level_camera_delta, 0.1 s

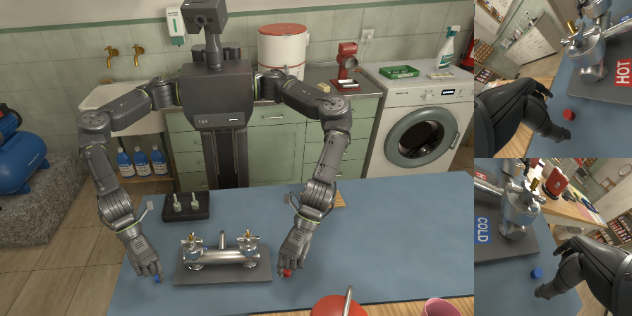R -260 681 472, 0 100 0, 65 0 -76, 45, tips 13 0 105, 13 79 105, 5 36 62, -8 34 55, -18 32 50. L 99 680 476, 0 100 0, 63 1 78, 46, tips 12 1 104, 12 -79 105, 5 -37 62, -8 -34 55, -18 -33 50. Base. Camera 735, -3 57 82, 100 6 0

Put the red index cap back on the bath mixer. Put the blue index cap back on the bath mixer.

R501506501500500500496t500504500i500495500m500500500r500500500l500500499 L499507501500500500494t500494500i500505500m500500500r500500500l500500500 B500500500
